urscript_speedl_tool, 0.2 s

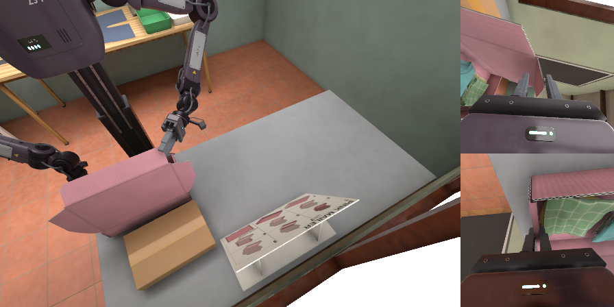R -590 819 331, 20 91 -38, 89 0 45, 9. L -253 581 414, -31 12 -94, 8 -99 -15, 34. Base. Camera 885, -4 83 56, 100 4 0

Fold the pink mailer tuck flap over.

speedl(in_tool([0.000, 0.000, 0.000, 0.00, 0.00, 0.00]), a=5) # right
rq_move(240) # right
speedl(in_tool([-0.003, 0.008, -0.083, 0.11, 0.01, -0.09]), a=5) # left
rq_move(176) # left
set_base([0.000, 0.000, 0.00])
